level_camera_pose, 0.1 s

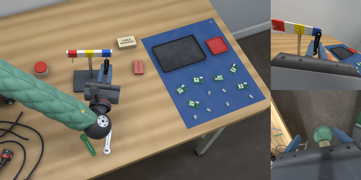R 195 820 43, 0 100 0, 46 0 -89, 110. L -20 974 605, 10 0 100, 100 1 -10, 14. Camera 1113, 7 88 47, 100 -8 0
R549705261500600500546500411110 L495743401510500600600501490014

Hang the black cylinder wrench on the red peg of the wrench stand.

L494743397510500600600501490000
